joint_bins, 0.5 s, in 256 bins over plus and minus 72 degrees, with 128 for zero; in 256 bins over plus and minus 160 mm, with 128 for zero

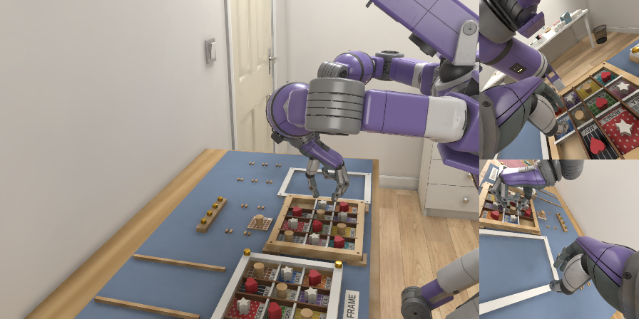R joints 122 65 -87 127 84 -56 13, 453 -134 105, 0 0 -100, 64 77 0, 27, tips 15 26 125, 24 68 126, 6 68 126, -10 40 66. L joints 137 33 -114 105 133 -91 -119, 375 121 72, 0 2 -100, 100 -3 0, 29, tips 15 -25 124, 24 -69 126, 7 -69 125, -10 -41 66. Torso joints 369. Base. Camera 289 1052 531, 29 -89 -37, -96 -29 -5

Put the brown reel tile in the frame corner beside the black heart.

128 128 128 128 128 128 128 72 128 128 128 128 128 128 128 128 128 128 128 128 131 150 122 123 137 156 170 77 128 128 128 128 128 128 128 128 128 128 128 128 128 128 128 128
